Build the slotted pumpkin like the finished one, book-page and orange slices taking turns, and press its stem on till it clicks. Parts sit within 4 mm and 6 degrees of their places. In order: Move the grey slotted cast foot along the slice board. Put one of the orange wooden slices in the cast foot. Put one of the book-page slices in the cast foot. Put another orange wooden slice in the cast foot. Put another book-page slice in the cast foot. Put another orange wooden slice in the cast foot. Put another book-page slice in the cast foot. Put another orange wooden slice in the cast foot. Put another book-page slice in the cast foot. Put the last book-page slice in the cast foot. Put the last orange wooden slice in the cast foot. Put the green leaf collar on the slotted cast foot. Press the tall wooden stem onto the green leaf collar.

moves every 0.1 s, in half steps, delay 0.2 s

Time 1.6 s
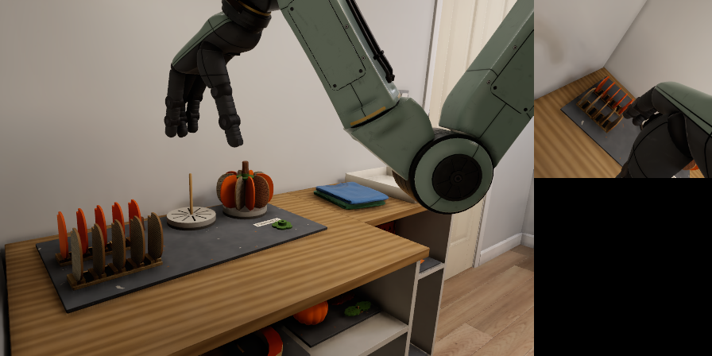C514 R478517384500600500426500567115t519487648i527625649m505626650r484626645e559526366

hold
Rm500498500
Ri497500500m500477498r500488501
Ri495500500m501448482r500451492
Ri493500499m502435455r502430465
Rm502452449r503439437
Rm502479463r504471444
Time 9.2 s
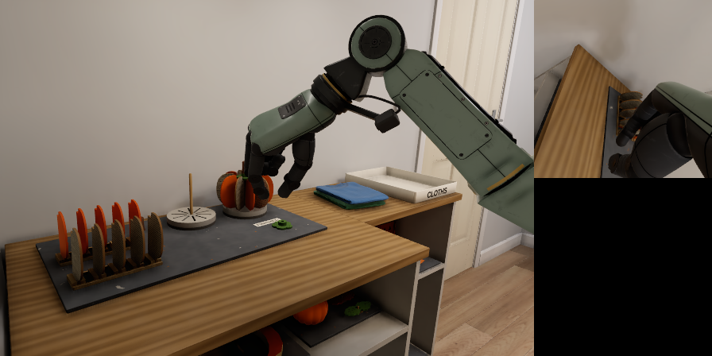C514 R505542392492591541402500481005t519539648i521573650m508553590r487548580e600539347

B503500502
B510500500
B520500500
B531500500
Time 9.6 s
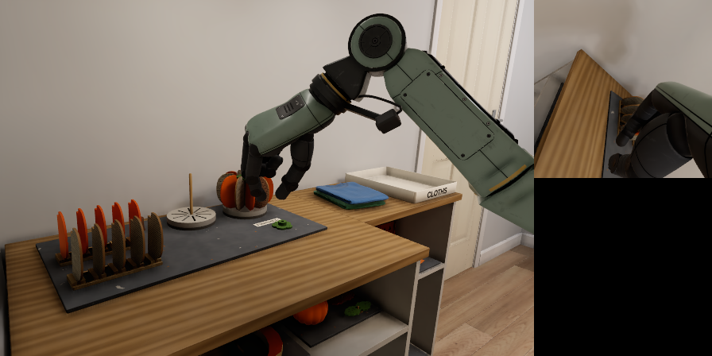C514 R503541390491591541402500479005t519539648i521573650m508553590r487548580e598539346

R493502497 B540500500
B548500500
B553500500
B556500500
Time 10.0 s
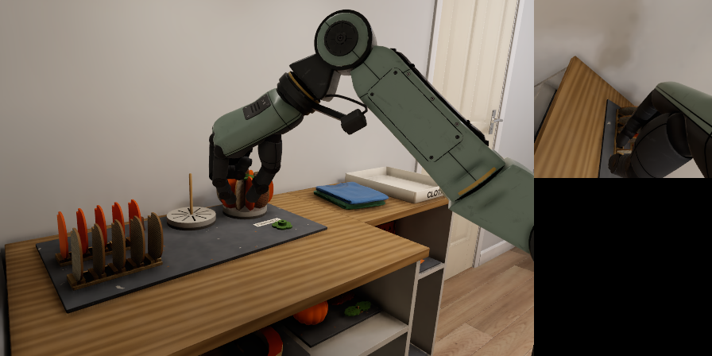C514 R490542385491591541402500479005t519539648i521573650m508553590r487548580e588539342

B557500500
B556500500
B553500500
B548500501
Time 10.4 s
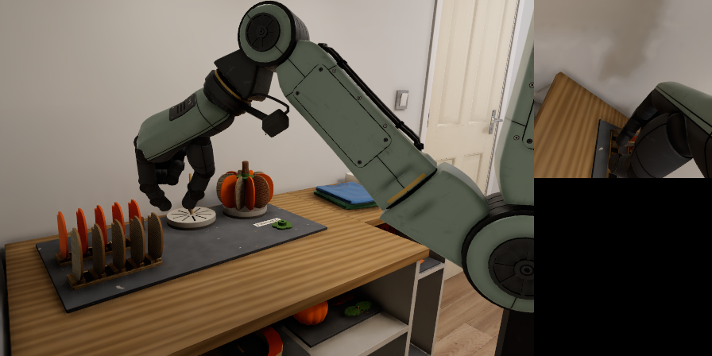C514 R466542375492591541402500479005t519539648i521573650m508553590r487548580e565539333

B541500501
B532500500
B523500500
B512500500
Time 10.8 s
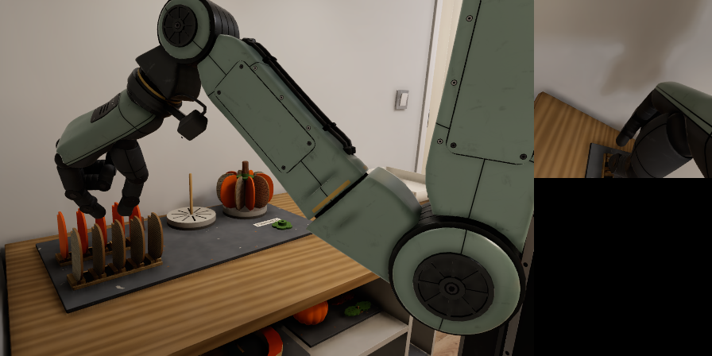C514 R447542368492591541402501479005t519539648i521573650m508553590r487549580e545539325

B503500499
B499500495
B499500489
B500500483
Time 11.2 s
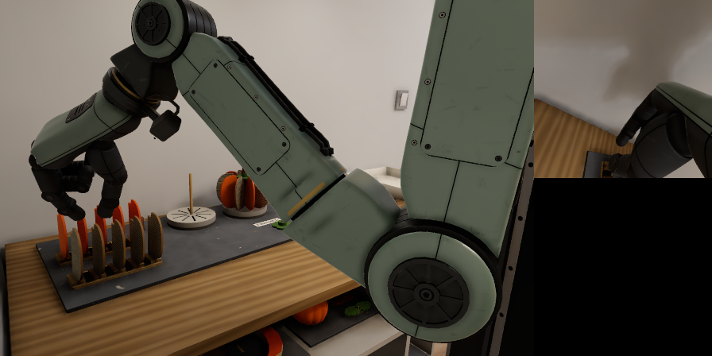C514 R443542366492591541402501479005t519539648i521573650m508553590r487549580e539539322

B500500478
B500500473
R501500503 B500500467
B500500462
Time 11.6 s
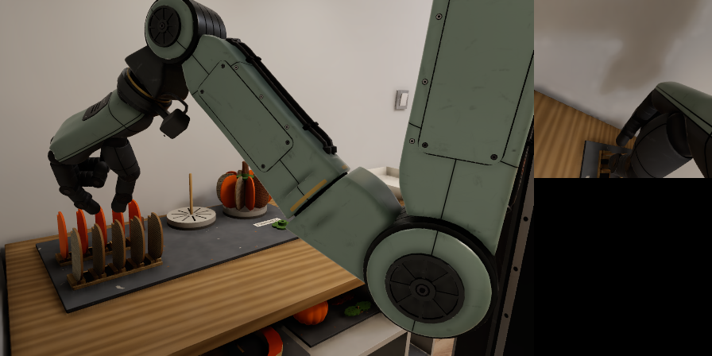C514 R446542373494591542401500485005t519539648i521573650m508553590r487549580e539539324

B500500458
R500500500 B500500454
B500500450
B500500447
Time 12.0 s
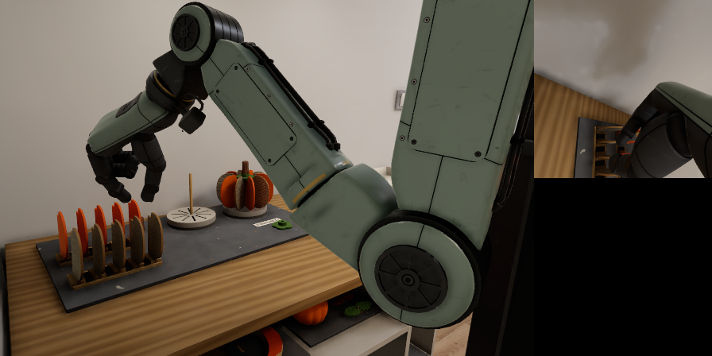C514 R453542387499591542400500497005t519539648i521573650m508553590r487549580e539539326

B500500443
R500500500500502500500 B500500440
R500500500 B500500437
B500500435
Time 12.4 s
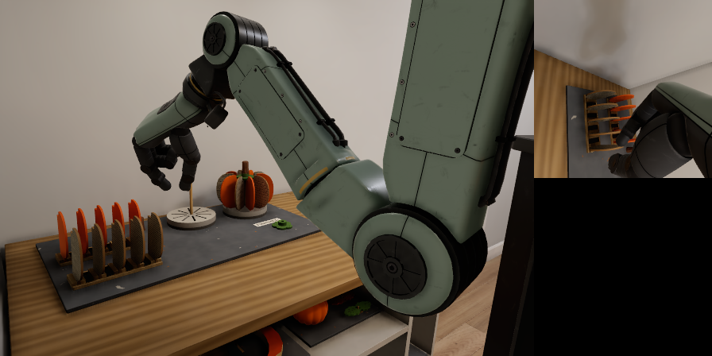C514 R466542407507591541401500517005t519539648i521573650m508553590r487549580e539539331

B500500433
B500500432
B500500432
B500500431
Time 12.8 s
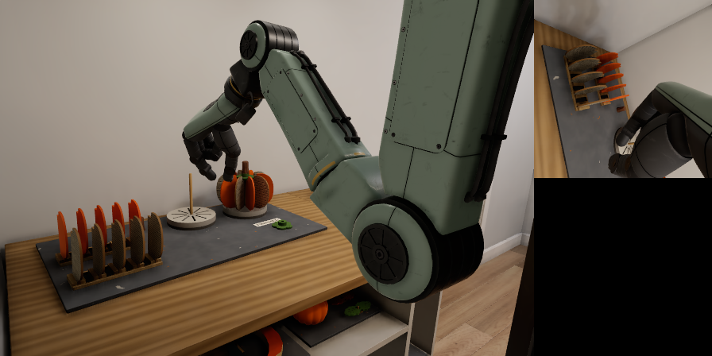C514 R485542425516591539407500537005t519539648i521573650m508553590r487549580e540539336

B500500431
B500500431
B500500433
B500500434
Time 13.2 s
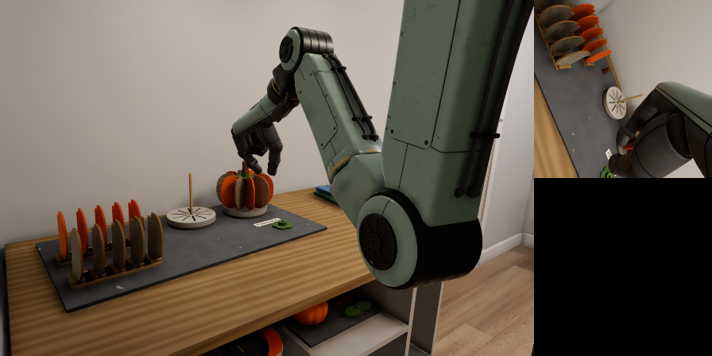C514 R507542439524591535417500556005t519539648i521573650m508553590r487549580e542539341

B500500436
B500500438
B500500442
B500500445
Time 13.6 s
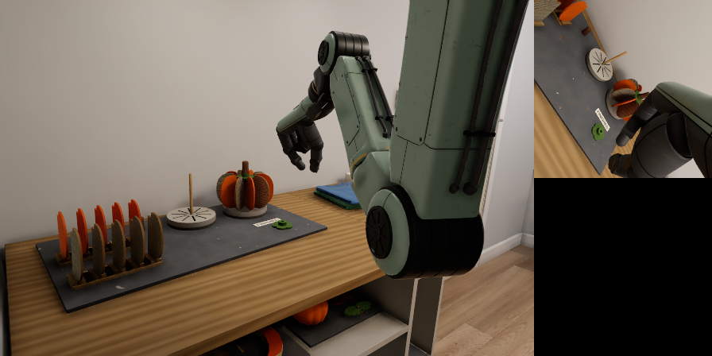C514 R527542447529591530428500570005t519539648i521573650m508553590r487549580e545539344

B500500448
B500500452
B500500456
B500500460
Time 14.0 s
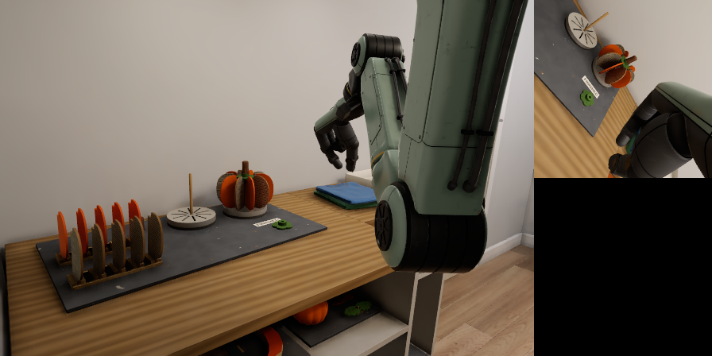C514 R550542452534591524442500582005t519539648i521573650m508553590r487549580e548539347

B500500465
B500500470
R497500500 B500500475
B500500481
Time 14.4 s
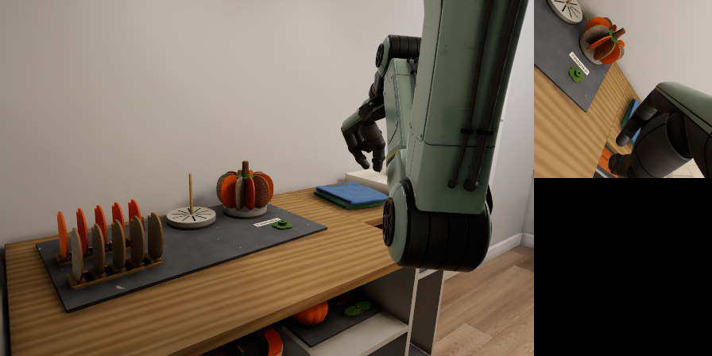C514 R563542452537591520451500587005t519539648i521573650m508553590r487549580e550539348

B500500487
B500500492
hold
hold
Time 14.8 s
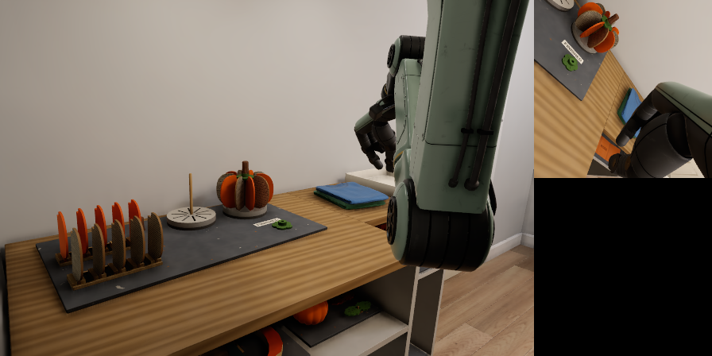C514 R569542452538591518455500590005t519539648i521573650m508553590r487549580e551539349

R496500502t500499500i499501500
R476500507500496500500t500496500i499505500
R453502513502490501500t500495500
R425504522503484500500
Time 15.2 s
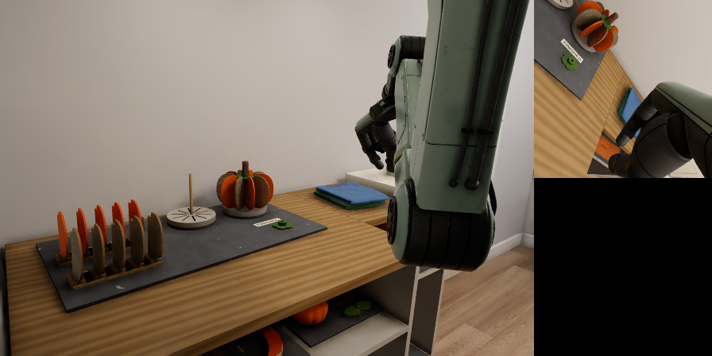C514 R569542452538591518455500590005t519539648i521573650m508553590r487549580e552539349

R402504528503480500500
R389504531504478501500
R388504532504476501500
R388504532506476499500
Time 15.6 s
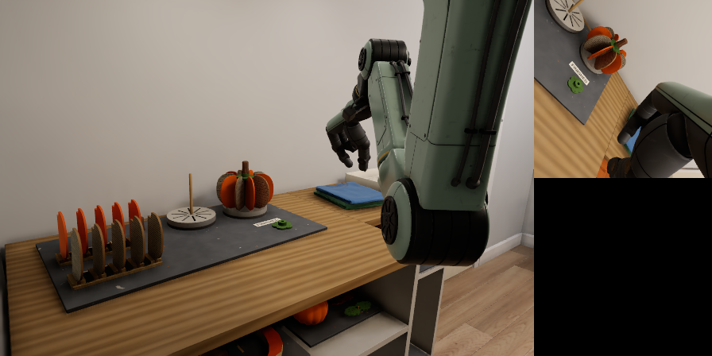C514 R547543459535590526443499582012t519535648i521577650m508553590r487549580e550538351

R388504532506476499500
R387502531506476499500
R385502533506476499500
R385502533506476499500
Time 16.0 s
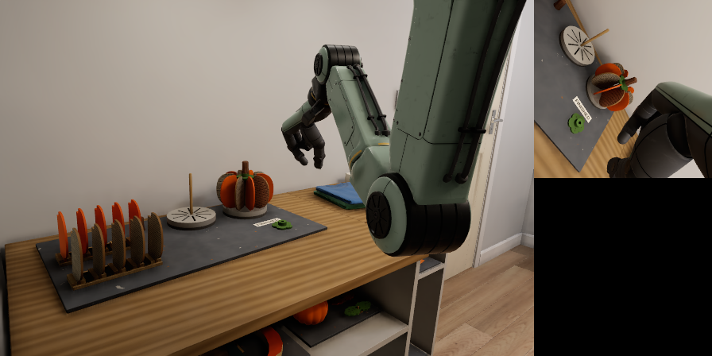C514 R522543466531588535429497571012t519534648i521577650m508553590r487549580e547538358

R385502533506476499500
R385500533507478498500
R387500531507478498500
R387500531507476498500
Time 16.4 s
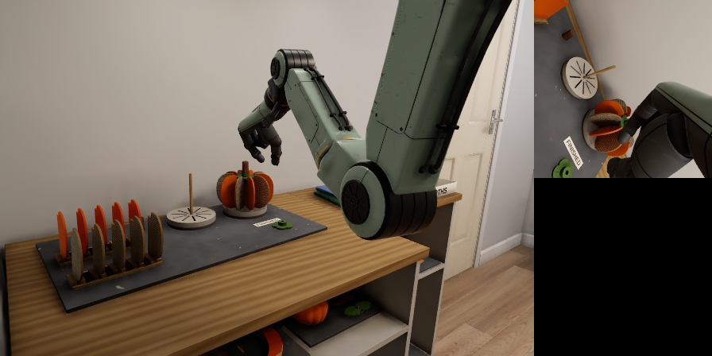C514 R500544473527587542419497559012t519534648i521577650m508553590r487549580e542536365

R385500533508476496500
R385502533508478496500
R388502532507478495500
R398504530507480495500
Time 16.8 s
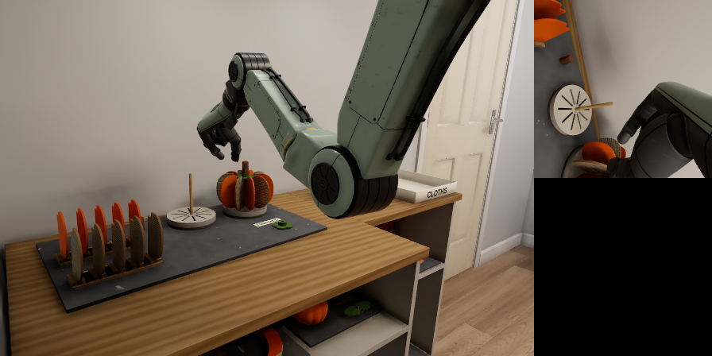C514 R474544480523583551410497544012t519534648i521577650m508553590r487549580e532532374

R409508529508482496500
R427514526507486498500
R450522523504490498500
R476526519
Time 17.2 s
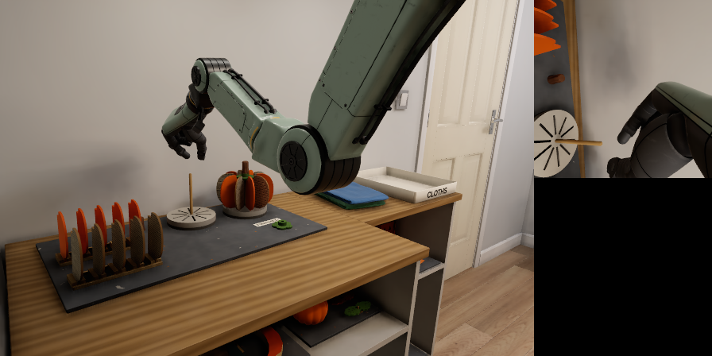C514 R452545487519580558405500532012t519534648i521577650m508553590r487549580e521526383

R495526512
R504514508502498501500
R503504503
hold
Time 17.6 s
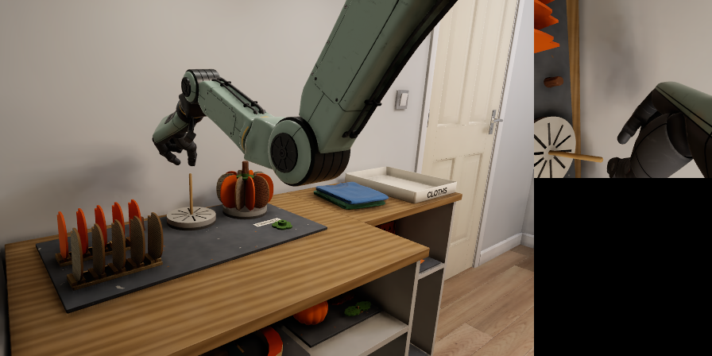C514 R447550490518579559404500529012t519534648i521577650m508553590r487549580e518524386

hold
R505510504
R509520508
R511526509
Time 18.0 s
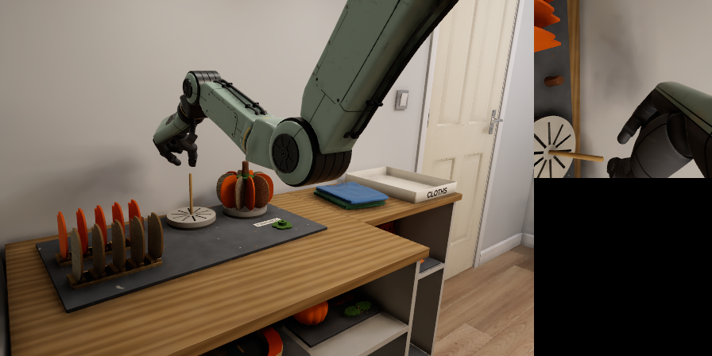C514 R448551491517579559404500528012t519534648i521577650m508553590r487549580e519524386

R510530510
R507534511
R504532511
R504526508
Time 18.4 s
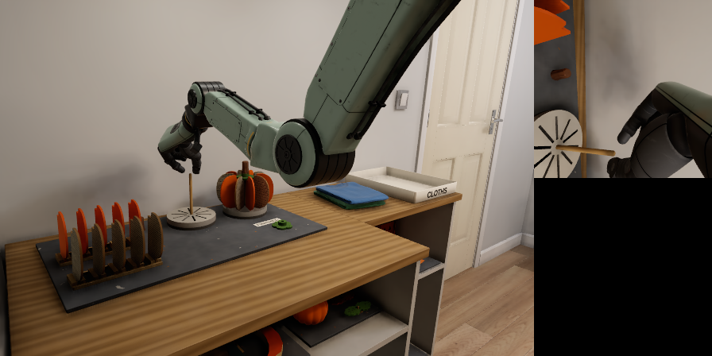C514 R450557493518579559404500528012t519534648i521577650m508553590r487549580e520524386

R502518507499500502500t500501500i500499500
R502512504t500505500i500496500
hold
Ri500496500
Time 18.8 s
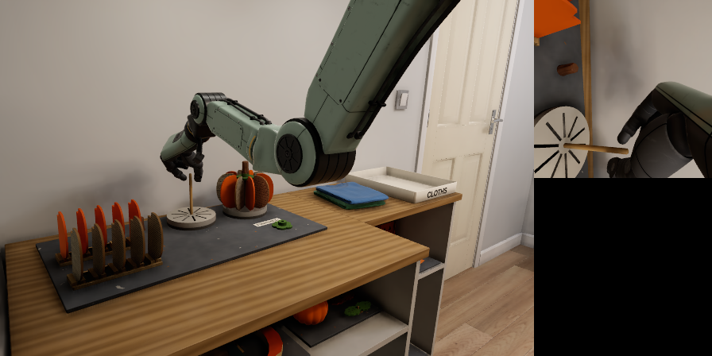C514 R450562495517579559404500528011t519535648i521577650m508553590r487549580e520524386

R500500500t500503500i500495500
Rt500503500
Rt500503500i500495500
Rt500504500i501495500
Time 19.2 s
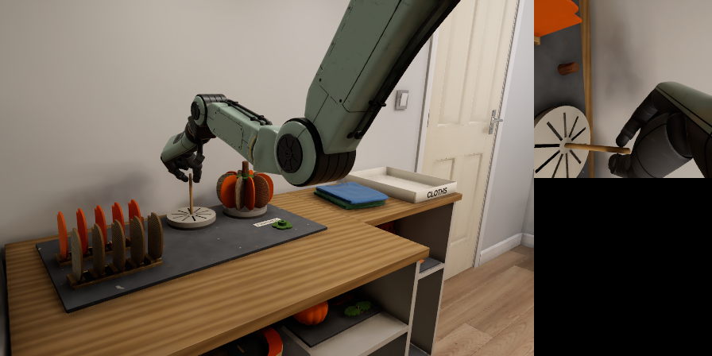C514 R450563495517579559404500528003t519540648i521571650m508553590r487549580e520524386

Ri500497500
Rt500504500i500500499
Rt500499500i500498499
Rt500505499i501492498m500500499r500500499
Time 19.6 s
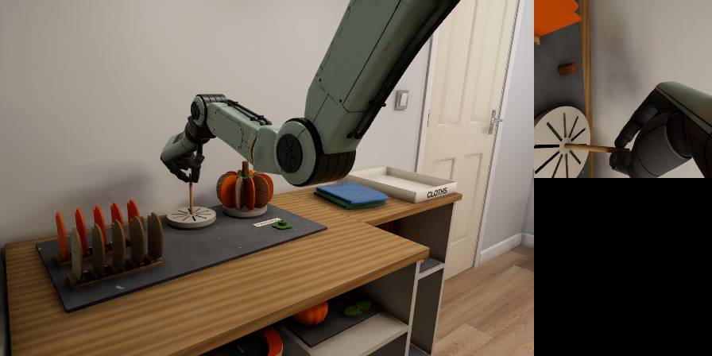C514 R450562495517579559404500528000t519544649i522568651m508553590r487549580e520524386

Rt501510497i502486496m500499496r500500496
Rt502514495i503483494
Rm500500496r500500496
Rt502514495i503484494m500500496r500500497
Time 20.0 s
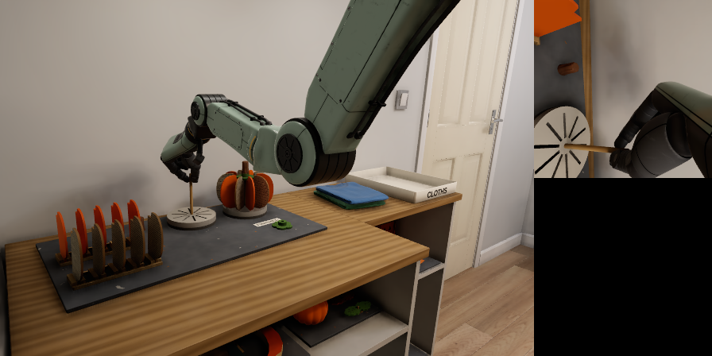C514 R450563495517579559404500528000t519545648i522566650m508552587r487549576e520524386

Rm500500496r500500497
Rm500500496r500500497
R500496500m500500496r500501497
R500486500
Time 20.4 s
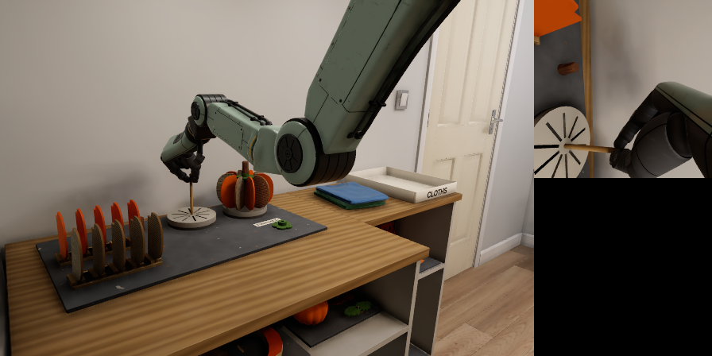C514 R450563495517579559404499528000t520545648i522566650m508552582r487549573e520524386

R501472498m500500496r500501497
R501458496500498500500
R503456487
R506458477500496500500t500515495i502485495m500502498r499501498
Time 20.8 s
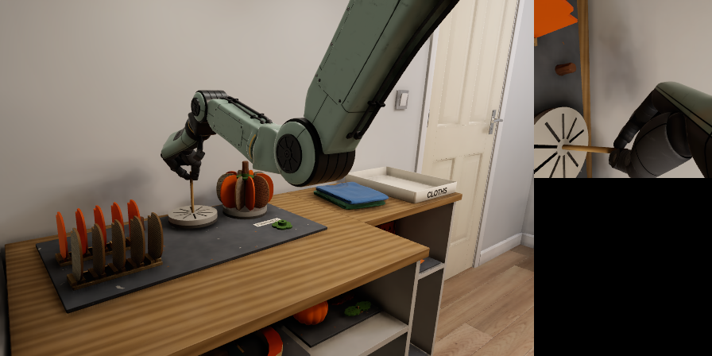C514 R450558494517579559404500528000t521544648i523566650m508553577r487550569e520524387

R509470464500494500500
R514480452500492500500
R520486441500490500500
R525490432500488500500
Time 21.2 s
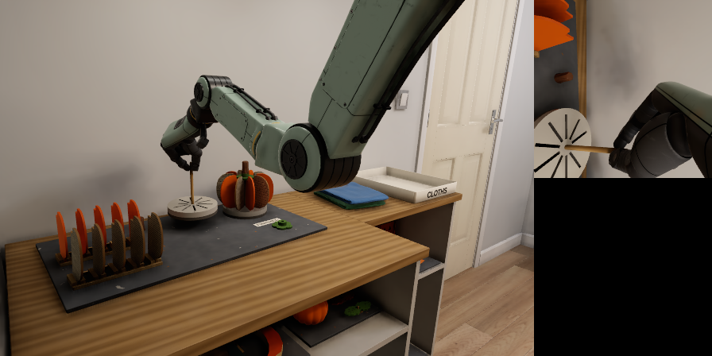C514 R452552487514579559403500523000t521544648i523566651m508554575r486551567e523527382

R526494428500488500500
R526500428500488500500
R523506434500488497500
R520510441500490497500
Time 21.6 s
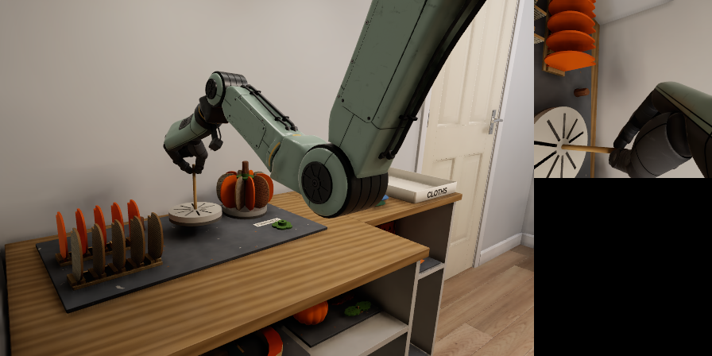C514 R457552472508579561401499514000t521545648i523566651m508555575r486551567e531533371

R517514451500492500500
R514522465
R509526476500498500500
R503526487500498500500
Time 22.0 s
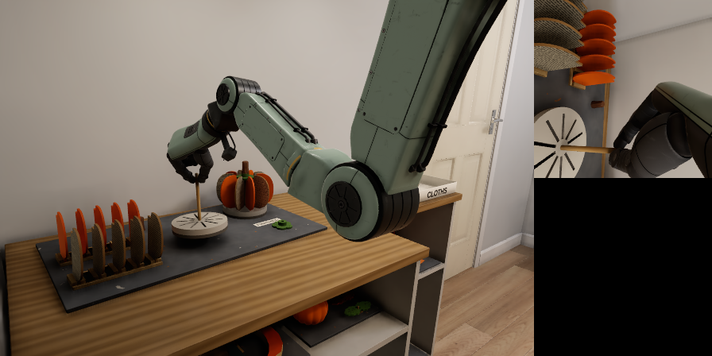C514 R461556461505579561400500508000t521545648i523566651m508555575r486551567e537536362

R502526494
R501520498
R500516500t500510497i502489496r500501500
Rt500503499i500497499r500501500
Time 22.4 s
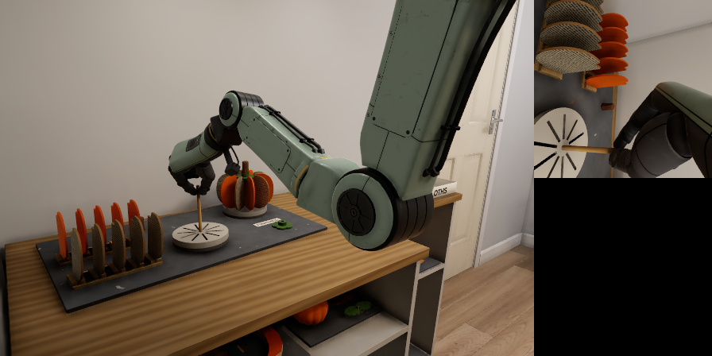C514 R462562460504579562400500507000t520544648i523565651m508555575r486551567e539537359

Rt501500500i500501500r500499500
R495504496498498499500i500502500r500499500
R497504497t501501499i500503500
Rt501501499
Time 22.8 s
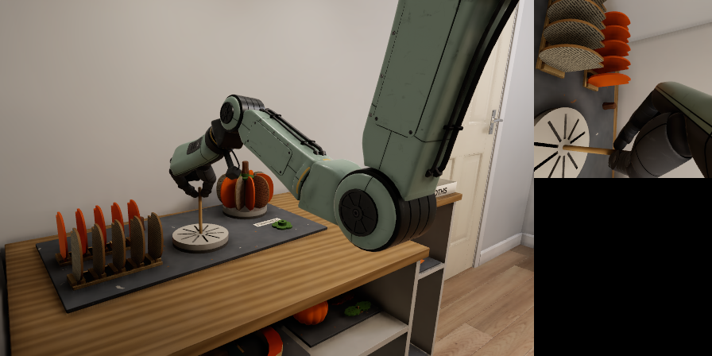C514 R462562460504579562400500507000t520541649i523565650m508555575r486551567e539537359

Rt501499499i499504500
Rt501497499i499506500m500500502r500499504
Rt500497500m500498507r501499506
Rm500496508r501498509
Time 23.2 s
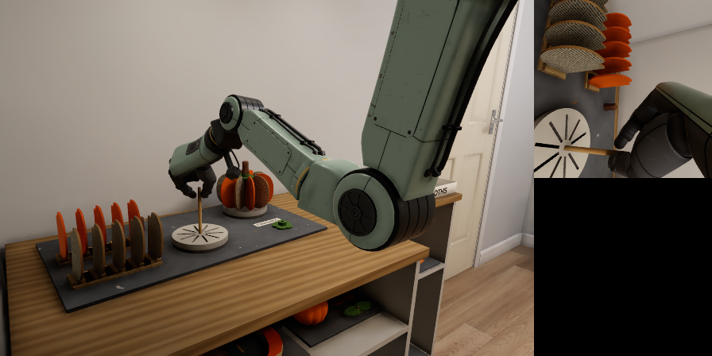C514 R462563460504579561400500506004t520540648i522570650m508555576r486550568e539537360

Rt499500501i499501500m500499505
Rt499502500m500500503r500499506
Rm500500503
Rm500500503
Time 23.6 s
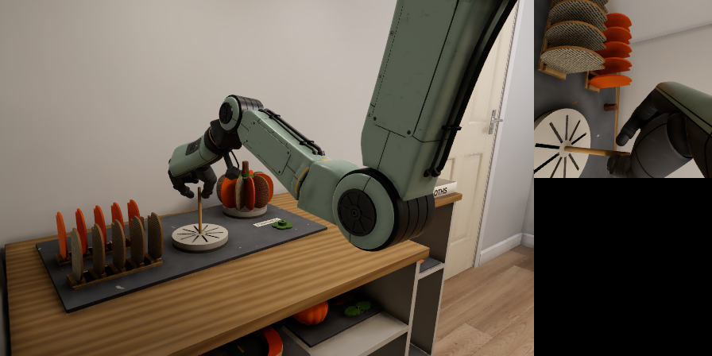C514 R461563460504579561400500506006t520538649i521573650m508552583r487548577e539537360

Rm500500503
R501494498m500500503
R500476490m500500503
R497456482
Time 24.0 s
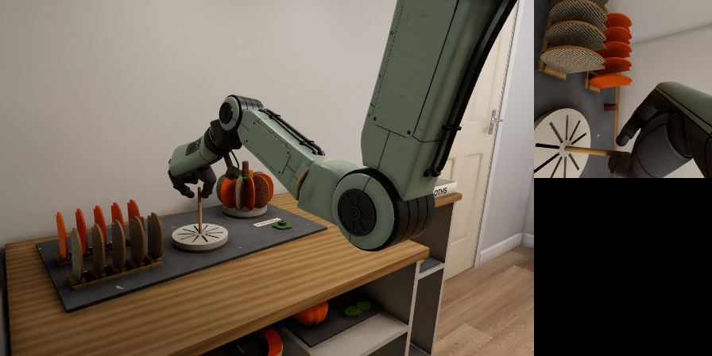C514 R462563460504579561400500507004t520539648i521573650m508552586r487548579e539537360

R490448471499498502500m500501502
R478450461497492500500
R457464449495484503500
R436478440495476506500
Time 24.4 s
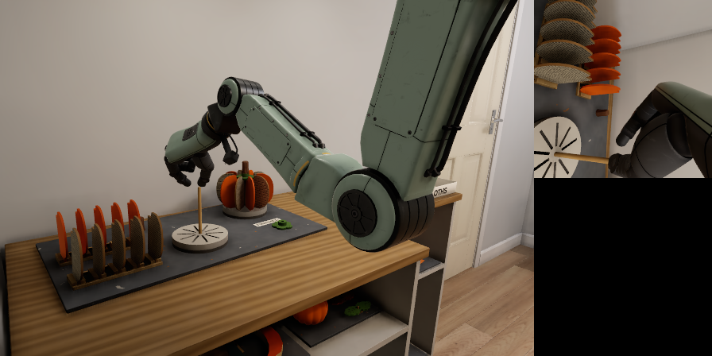C514 R459552453502579561400499504004t519539648i521573650m508552590r487548579e538537359

R425490433495470506500
R419498431494466508500
R415504430495466509500
R414508432497466510500
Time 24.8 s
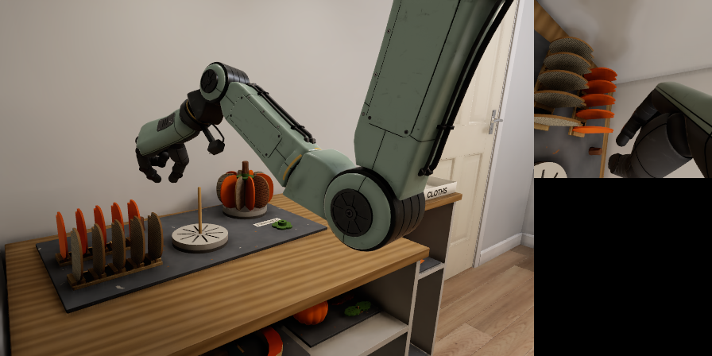C514 R443549439486581556402495483004t519539648i521573650m508553590r487548579e535536360

R412512433500464510500
R413516436501466511500
R419518444503470513500
R427522453504472511500
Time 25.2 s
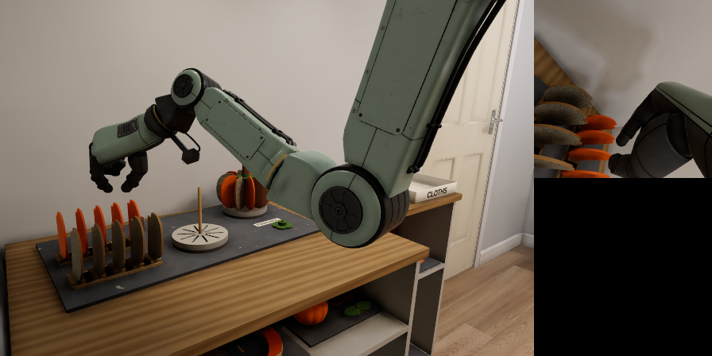C514 R425551425469580551409489461004t519539648i521573650m508553590r487548579e532536360

R440526472502478510500
R454530490501486506500
R471528504500492503500
R484520510
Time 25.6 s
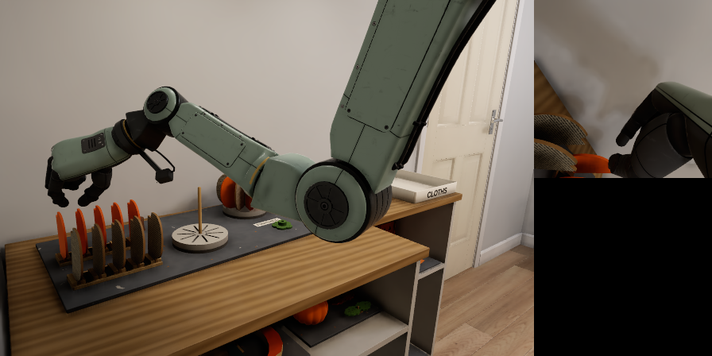C514 R409557416454577545418484444004t519539648i521573650m508553590r487548579e525534362

R494510508
hold
R500500500
hold
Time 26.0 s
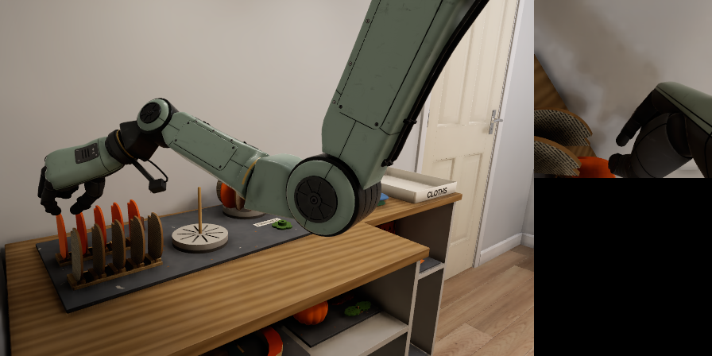C514 R406560418453576545419484443004t519539648i521573650m508553590r487548579e524533363

R499502502
R496506505
R492512509
R489520514
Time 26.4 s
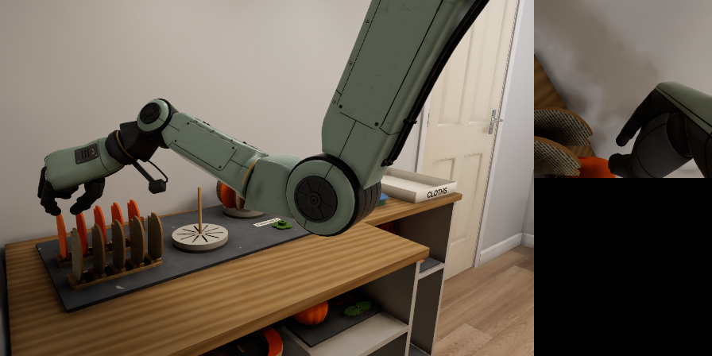C514 R406560418453576545419484443004t519539648i521573650m508553590r487548579e524533363

R486522517
R486524517
R488524518502500501500t500501500i500498500
R489522517t500504500i501495500
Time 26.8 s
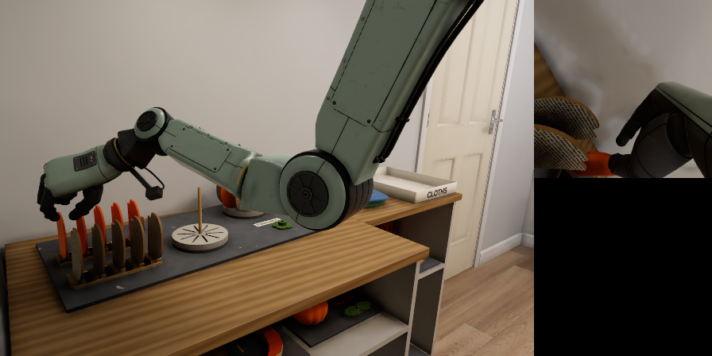C514 R403565422453576545419484443004t519539648i521573650m508553590r487548579e521532366

R489520514
R492516509t500504500i501495500
R495510506t500503500i500495500
R497504503t500503500i500495500
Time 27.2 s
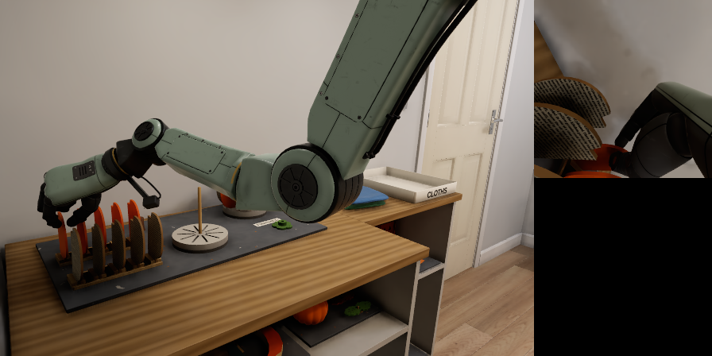C514 R401569425453576545419484443000t520543648i522569650m508553590r487548579e519531368

Rt500503500i501495500
Rt500501500i500498499
Rt500504499i501495498m500500497r500501498
R500496500m500499496r500500496
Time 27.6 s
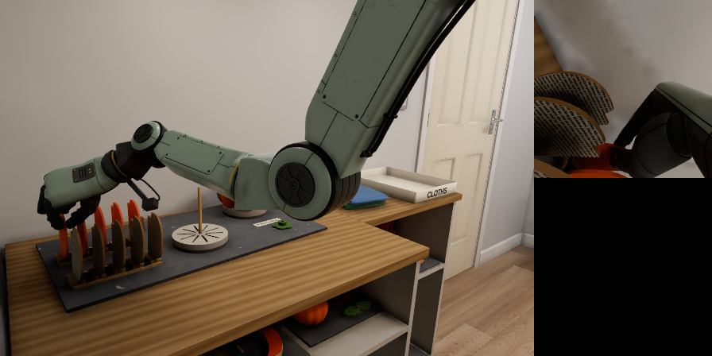C514 R400570425453576545419484443000t520545649i522565651m508553590r487548579e518530368

R500476500t501509498i501495499
R500448500499502502500t501509498m500500496r500500497
R500420500497508503500m500500496r500500497
R500404503495514503500
